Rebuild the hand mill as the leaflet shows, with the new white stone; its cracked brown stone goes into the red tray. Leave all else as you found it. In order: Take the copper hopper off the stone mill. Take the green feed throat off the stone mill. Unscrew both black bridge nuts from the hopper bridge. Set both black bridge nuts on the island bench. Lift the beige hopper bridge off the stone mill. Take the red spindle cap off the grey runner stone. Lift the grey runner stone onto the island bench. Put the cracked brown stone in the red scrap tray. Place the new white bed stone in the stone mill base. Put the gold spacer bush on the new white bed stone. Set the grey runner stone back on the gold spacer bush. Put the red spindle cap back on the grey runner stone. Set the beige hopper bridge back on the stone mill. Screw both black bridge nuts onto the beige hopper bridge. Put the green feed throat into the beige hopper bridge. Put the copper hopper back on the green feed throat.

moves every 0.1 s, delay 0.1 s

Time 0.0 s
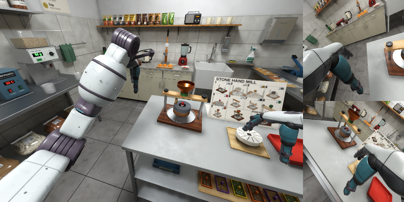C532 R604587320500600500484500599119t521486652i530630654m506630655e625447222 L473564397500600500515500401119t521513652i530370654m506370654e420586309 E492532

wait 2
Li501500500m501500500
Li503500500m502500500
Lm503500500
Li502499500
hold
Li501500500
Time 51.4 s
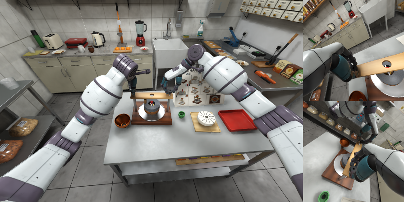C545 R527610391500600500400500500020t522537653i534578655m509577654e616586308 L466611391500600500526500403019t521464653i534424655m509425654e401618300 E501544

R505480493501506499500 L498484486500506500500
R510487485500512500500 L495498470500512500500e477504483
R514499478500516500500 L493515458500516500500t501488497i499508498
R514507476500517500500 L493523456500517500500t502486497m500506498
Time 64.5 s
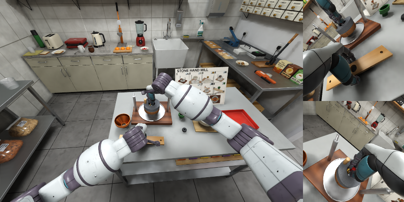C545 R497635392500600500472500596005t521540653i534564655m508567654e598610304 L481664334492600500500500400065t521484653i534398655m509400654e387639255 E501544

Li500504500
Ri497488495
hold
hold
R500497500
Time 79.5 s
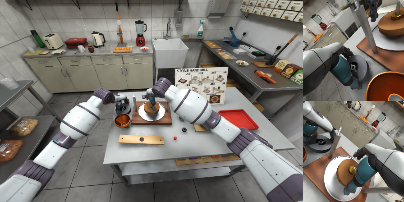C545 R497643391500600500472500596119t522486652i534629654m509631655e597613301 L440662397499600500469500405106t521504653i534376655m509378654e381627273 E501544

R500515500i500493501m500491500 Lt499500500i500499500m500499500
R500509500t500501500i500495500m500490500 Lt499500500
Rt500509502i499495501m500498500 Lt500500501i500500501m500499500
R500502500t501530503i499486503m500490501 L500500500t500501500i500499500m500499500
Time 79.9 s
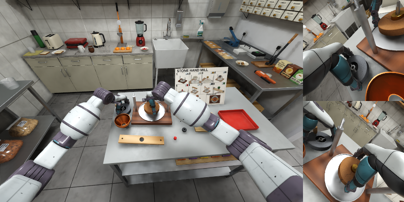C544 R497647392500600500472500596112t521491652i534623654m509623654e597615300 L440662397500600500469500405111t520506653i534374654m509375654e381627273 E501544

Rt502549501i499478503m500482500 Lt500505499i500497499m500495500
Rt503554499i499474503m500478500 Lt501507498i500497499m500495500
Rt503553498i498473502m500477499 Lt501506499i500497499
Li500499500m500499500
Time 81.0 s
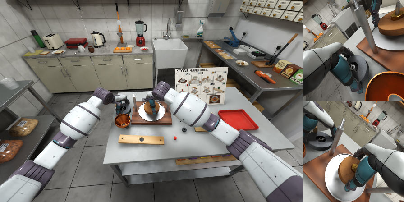C544 R497647392500600500472500596108t521494653i534623655m509623654e597615300 L440662397500600500469500405119t521513652i534371654m509370655e381627273 E501544

hold
hold
hold
hold
hold
hold
hold
hold
hold
hold
hold
hold
hold
hold
hold
hold
hold
hold
hold
hold
hold
hold
hold
hold
hold
hold
hold
hold
Rt504552498m499476499
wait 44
R500492501t503551498i498472502m500476500e502494504 L500490500t500498501i500502501m500503500
R500481501 L500478500t500501500i500499500m500499500
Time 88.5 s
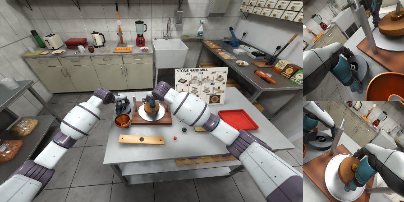C544 R497647391500600500472500596108t522495653i534623654m508623655e597615300 L440661397500600500469500405119t521513652i534371654m509370655e381627273 E501544

R500470501 L500466501m500499500
R500467500 L500464499
R500467500 L500471499
R499465500 L500481500
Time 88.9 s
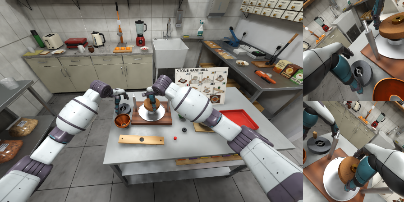C545 R497636392500600500472500596108t522495653i534623654m509623655e598612303 L441647397500600501469500405119t521514652i534370654m509370655e379624276 E501544

R499462500 L500492499
R499456500t501551498
R500450500e498478517
R502447500e499475518
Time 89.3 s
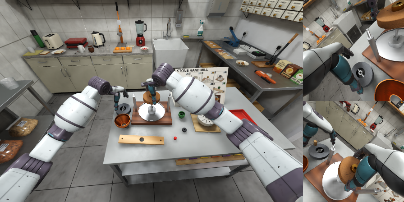C545 R497619391500600500472500596108t522495653i534623654m509623655e597606307 L440644397500600500469500405119t521514652i534370654m509370655e378622277 E501544

R512450499e507476512
R525459497499498500500
R540477496499496500500 L500500500
R550495495500496500500
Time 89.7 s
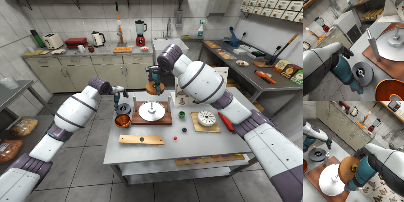C545 R505601391500600500470500595108t522495653i534623654m509623655e600597312 L441644397500600500469500405119t521514652i534370654m509370655e379622278 E501544

R555505494500496500500 L501500499
R555505494500496500500
R554504495499496500500
R553505495499496500500e540492468
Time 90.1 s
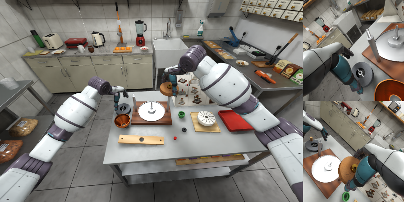C545 R528603388500600501464499593108t522495653i534623654m509623655e617596301 L440643397500600500469500405119t521514652i534370654m509370655e378622278 E501544

R553505495500495500500e539490467
R554505494500495500500e536490467
R554505494499496500500e533490467
R554504495499496500500e530489467
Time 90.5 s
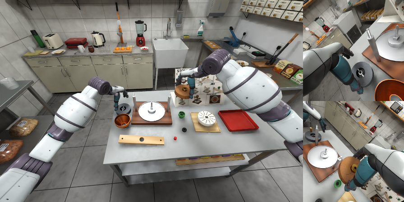C545 R551606386500600500457500590108t522495653i534623654m509623655e634592286 L440644397500600500469500405119t521514652i534370654m509370655e378622278 E501544

R553504495500496500500e528487467
R553506494500496500500e526487467
R553508493500496500500e524487469
R553508494499495500500e522486470
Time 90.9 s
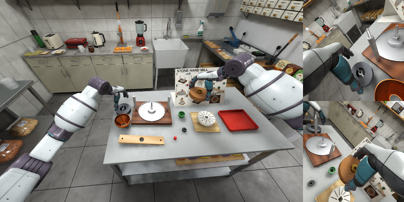C545 R574609384500600500451500587108t522495653i534623654m509623655e646587272 L440644397500600500469500405119t521514652i534370654m509370655e378622278 E501544

R552510493499495500500e519486472
R551511494500495500500e516487473
R551515493500495500500e514488475
R550515493500495500500
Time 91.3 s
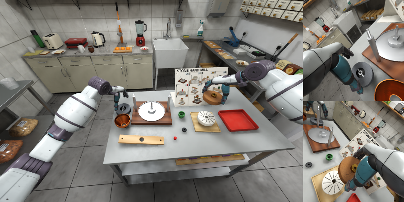C545 R597615382500600500444500583108t522495653i534623654m509623655e655581260 L440644397500600500469500405119t521514652i534370654m509370655e378622278 E501544

R550516492500494500500
R549518492499494500500
R549519492500494500500t500551498m501476499
R548520492500493499500
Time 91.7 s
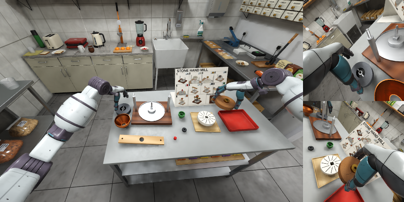C545 R619623378500600500437500578108t521495653i534623654m509623655e659578251 L440644397500600500469500405119t521514652i534370654m509370655e378622278 E501544

R548520491500493499500
R547521492500494499500
R544525492499494499500
R539530493499495500500
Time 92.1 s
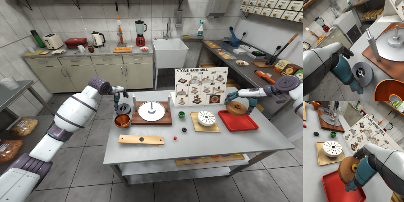C545 R640634375500600500429500571108t520495653i534623654m509623655e660578247 L440644397500600500469500405119t521514652i534370654m509370655e378622278 E501544

R526539495500496500500e494513504
R513544497500498499500t503551498e493516505
R503539499e493516504
R499530499e494513504
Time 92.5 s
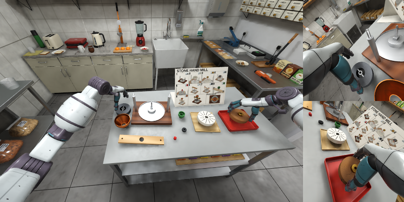C545 R650652373499600500426500567108t520495653i534623654m509623655e657584249 L440644397499600500469500405119t521514652i534370654m509370655e378622278 E501544

R499519500e496508503
R499512499e497505502
R499506499e499503501
hold
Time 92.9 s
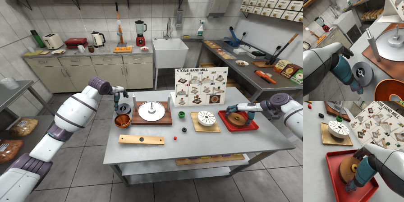C545 R650661373500600500426500567108t520495653i534623654m509623655e655589250 L440644397500600500469500405119t521514652i534370654m509370655e378622278 E501544

Rt504551498m499476499
hold
R500500499
hold
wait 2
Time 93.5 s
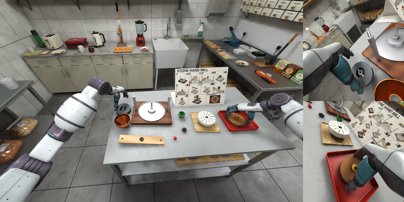C545 R650660373501600500426501567108t520495653i534623654m509623655e655589250 L440644397500600500469500405119t521514652i534370654m509370655e378622278 E501544

hold
hold
L501498500
Rt505551498i498471502
L500499500
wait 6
Rt506551498
hold
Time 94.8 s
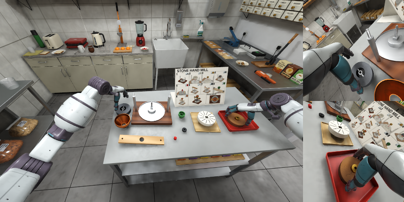C545 R650660373501600500426501567108t520495653i534623654m509623655e655589250 L440643397500600500469500405119t521514652i534370654m509370655e378622278 E501544

hold
hold
hold
R500501500t502531502i498483502m500486500
Rt500505501i500497501m500497500
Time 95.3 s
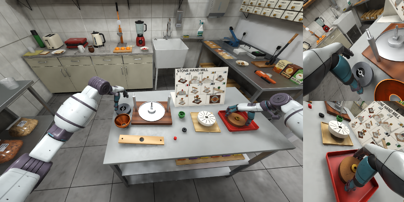C545 R650660373501600500426501567108t522494653i533623654m508623655e655589250 L440643397500600500469500405119t521514652i534370654m509370655e378622278 E501544

Rt499500500i500501500m500501500
Rt500499500
Rm500501500
Ri500501500
Rt500498500i500500501m500504500
R500498500t500494499i500501501m500506500
R500489501i500504499
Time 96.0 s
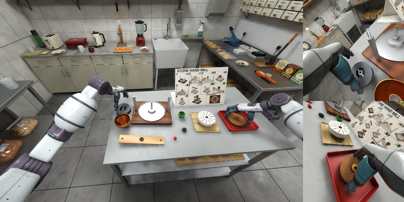C545 R650661373500600500426500567115t522491653i534627654m508626655e655589250 L440643397500600500469500405119t521514652i534370654m509370655e378622278 E501544

R500477501t500497499i500504498m501502499
R499464500i500503499m501500500
R496457499500503500500 L500500499
R490463499500509500500i500503499
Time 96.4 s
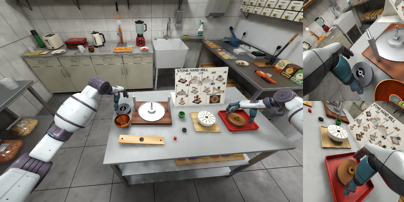C545 R650651373500600500426500567119t522486652i533627655m509631654e657585248 L440643397500600500469500405119t521514652i534370654m509370655e378622278 E501544

R482475498500514501500e512477483
R473486497500517501500
R466491498500517500500
R457500498500514500500
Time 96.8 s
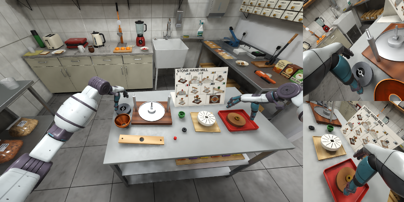C545 R642639373501600500440500580119t522485651i533629654m509630655e662576242 L441643397500600500469500405119t521514652i534370654m509370655e378622278 E501544

R451505499501511501500
R449508499501509501500
R450509499500508500500
R450509499500508500500
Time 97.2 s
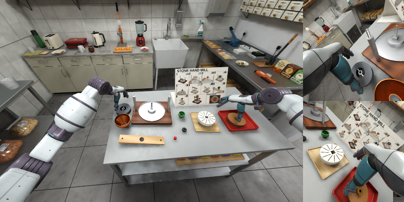C545 R622641372500600500456500590119t522486651i533629654m509630655e663575240 L441644397500600500469500405119t521514652i534370654m509370655e379622278 E501544

R450509499500508500500
R452509499500507500500
R457508500501507500500
R468506500501505500500
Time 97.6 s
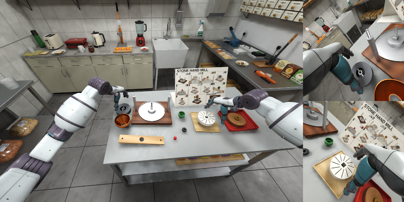C545 R601645372500600499467501594119t522486651i533629654m509630655e659584245 L441644397499600500469500405119t521514652i534370654m509370655e378622278 E501544

R479504499500503500500
R490502499
hold
R500500500
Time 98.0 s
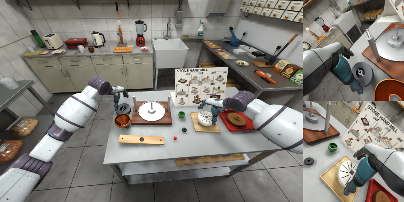C545 R591646371500600500473500596119t522486651i533629654m509630655e655590247 L441643397500600500469500405119t521514652i534370654m509370655e379622278 E501544

hold
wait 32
R501500500
R505503500
R508507500
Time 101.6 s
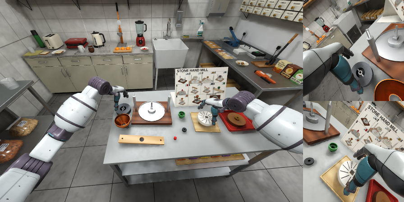C545 R591646371500600500472500596119t522486651i533629654m509630655e655590247 L441644397500600500469500405119t521514652i534370654m509370655e378622278 E501544

R506513500
R502516500t500508502i500498501m500498500
R500514500t500511502i500494501m500495500
R500510500i500491501m500492500
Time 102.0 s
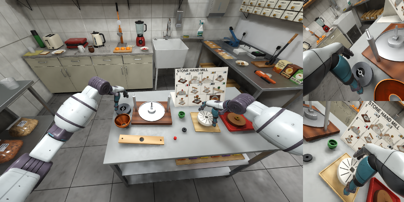C545 R593651371500600500472500596119t522487652i533629654m509630655e655591246 L441644397500600500469500405119t521514652i534370654m509370655e378622278 E501544

R500506500t500501500i500493500m500490500
Rt500510502i500497501m500498500
Rt501530503i500489503m499491501
Rt502549500i499480503m499482500
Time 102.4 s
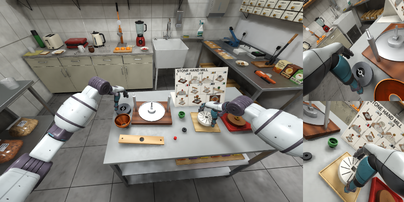C545 R593654372500600500472500596112t521491653i533623654m509623655e655592246 L441644397500600500469500405119t521514652i534370654m509370655e379622278 E501544

Rt502553498i499475503m499478499
Rt503553497i498473502m500476499
Rt503552497i498473503
hold
hold
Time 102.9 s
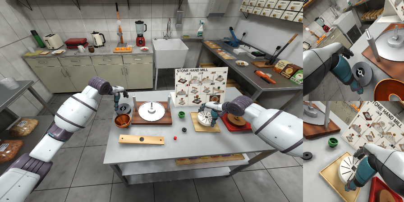C544 R593654372501600500472500596108t522495653i534624655m509623655e655592246 L441643397500600500469500405119t521514652i534370654m509370655e378622278 E501544

hold
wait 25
R498490500
R493477499
R480467495
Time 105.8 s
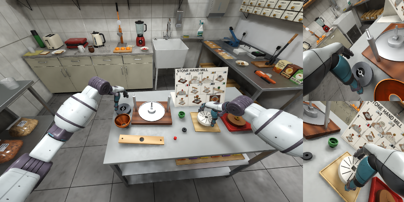C545 R593653371500600499472501596108t522496653i534624655m509624655e655592246 L441644397500600500469500405119t521514652i534370654m509370655e378622278 E501544

R465466489
R454475485
R449482485
R447487484
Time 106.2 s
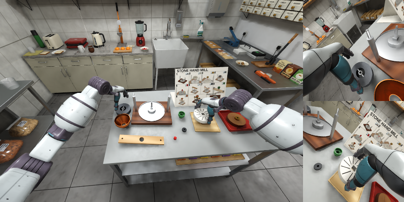C545 R580641367501600500473500596108t522496653i534624654m509624655e654592249 L441643397500600500469500405119t521514652i534370654m509370655e378622278 E501544

R448487484
R448487484
R447486485500499500500e479520524
R447486488t502551498i498472503e474520528
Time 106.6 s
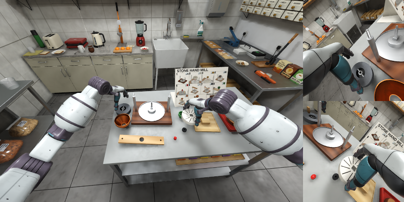C545 R557636360500600500473500596108t522496653i534624655m509624655e646601256 L441643397499600500469500405119t521514652i534370654m509370655e378622278 E501544

R447485493e469521533
R447484502
R448484510499499500500
R452482520
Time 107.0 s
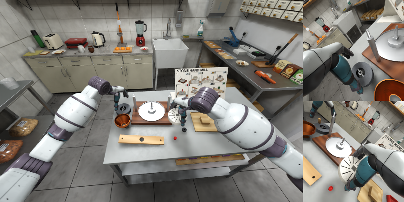C545 R534630358500600500472500596108t522495653i534624655m509624655e633610270 L441643397499600500469500405119t521514652i534370654m509370655e378622278 E501544

R456482528
R460483534
R464483538
R467482541501499500500
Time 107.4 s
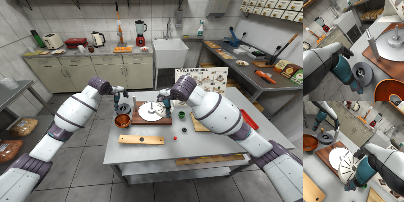C545 R515623369500600499472501596108t522495653i534624655m509624655e613614289 L441643397499600500469500405119t521514652i534370654m509370655e378622278 E501544

R468485541e466489534
R472498537
R478512530
R488519517501500501500
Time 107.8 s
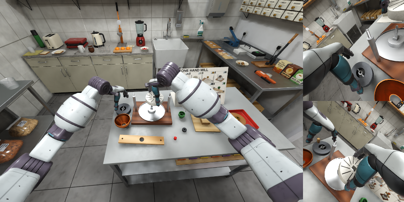C545 R501619386501600499471501596108t522495653i534624655m509624655e597610304 L441643397499600500469500405119t521514652i534370654m509370655e379622278 E501544

R496516506
R501510499
hold
R501498499
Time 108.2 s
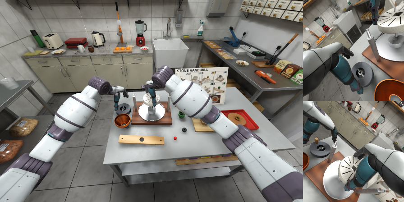C545 R497626391500600499471501596108t522495653i534624655m509624655e593613304 L441643397500600500469500405119t521514652i534370654m509370655e378622278 E501544

hold
hold
hold
hold
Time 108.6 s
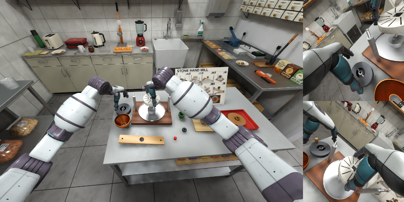C545 R497627391500600500471500596108t522495653i534624655m509624655e594613304 L441644397500600500469500405119t521514652i534370654m509370655e379622278 E501544

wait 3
R500498500
hold
hold
Rt501550498i497471503m501476500
hold
hold
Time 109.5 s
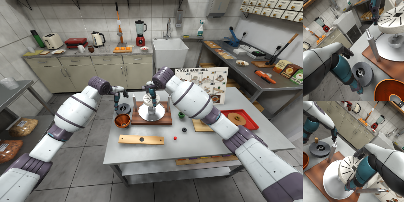C545 R498627391500600500471500596108t522495653i533624655m509624655e594613304 L441643397500600500469500405119t521514652i534370654m509370655e378622278 E501544

hold
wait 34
R500506499501500499500
R500514499501500498500
R500520498t503550498m501476499
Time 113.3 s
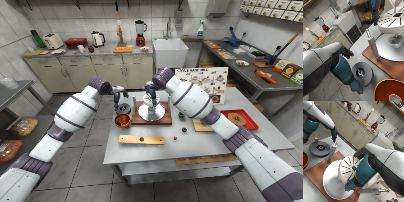C545 R498628391501600500471500596108t521495653i533624655m509624655e594613303 L441643397500600500469500405119t521514652i534370654m509370655e378622278 E501544

R500520499
R500521499
R500519500
R500514500
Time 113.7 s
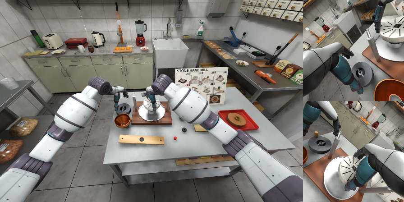C545 R498638391502600500471500596108t522495653i533624655m509624655e594617300 L441644397500600500469500405119t521514652i534370654m509370655e378622278 E501544

R500509499e502502497
R500505499e502500499
R500504500e501500499
hold
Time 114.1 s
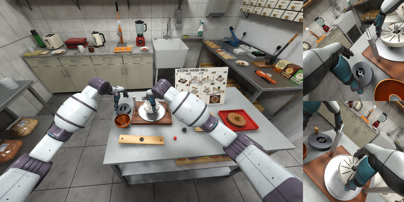C545 R498643391502600500471500596108t522495653i533624655m509624655e594618298 L441643397500600500469500405119t521514652i534370654m509370655e378622278 E501544

hold
hold
hold
hold
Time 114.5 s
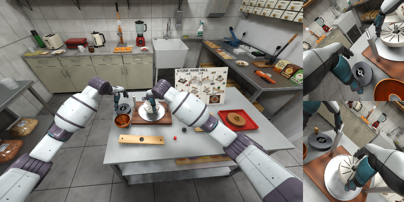C545 R498644391502600501471500596108t522495653i533624655m509624655e594618299 L441644397500600500469500405119t521514652i534370654m509370655e378622278 E501544

hold
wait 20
R500500500
R500498501500500500500
R499498503
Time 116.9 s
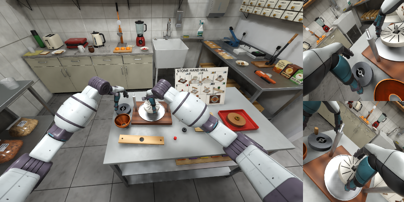C545 R498643391502600501471500596108t522495653i533624655m509624655e594618299 L441644397500600500469500405119t521514652i534370654m509370655e378622278 E501544

R498498504
R499497499
R500497495
R502498498
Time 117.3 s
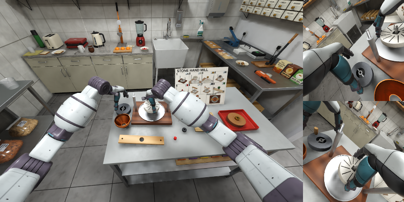C545 R497643391502600501471500596108t522495653i533624655m509623655e594618299 L441643397500600500469500405119t521514652i534370654m509370655e378622278 E501544

R503498503
R499498502
R495498498
R499498497
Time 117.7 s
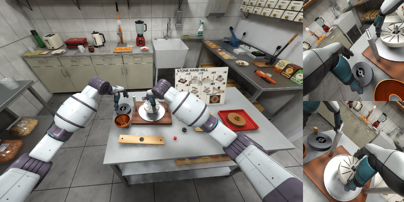C545 R497644391502600501471500596108t522495653i533624655m510623655e594618298 L441643397500600500469500405119t521514652i534370654m509370655e378622278 E501544

R505499497
R503499499
R499500500t502549498i497470503m500476499
hold
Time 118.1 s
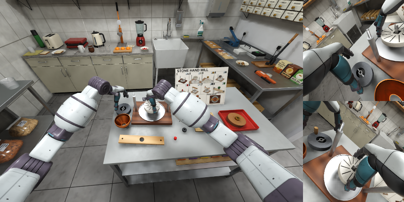C545 R498644391502600501471500596108t522495653i534624655m510623655e595619298 L441643397500600500469500405119t521514652i534370654m509370655e379622278 E501544

R499498500
hold
hold
R500498500
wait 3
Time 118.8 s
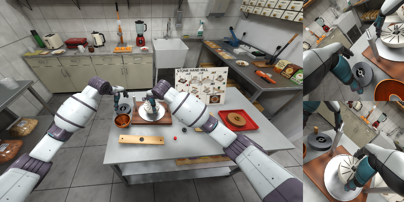C545 R498644391502600501471500596108t522495653i533624655m509623655e594619298 L441643397500600500469500405119t521514652i534370654m509370655e378622278 E501544

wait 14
Rt501549498
hold
R500499499
R500505499
R500510500
R500509500
R500506500t500533501i498480503m501484500
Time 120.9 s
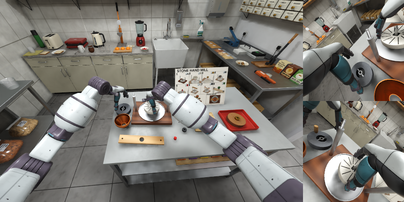C545 R498647391502600501471500596108t522495653i533624655m509623655e594620297 L441644397500600500469500405119t521514652i534370654m509370655e378622278 E501544

R500507499t500508501i500496501m500497500
R500507499t501500500i500501500m500501500
Rt501500500
Rt501500501i500500501m500500501
